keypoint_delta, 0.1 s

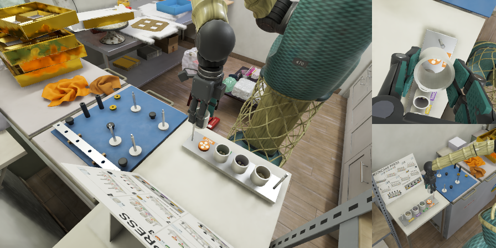R 76 388 418, -1 100 1, 58 0 82, 52. Camera 567, 5 72 69, 100 -7 0

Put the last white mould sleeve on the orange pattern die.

R523539494507501507496500492
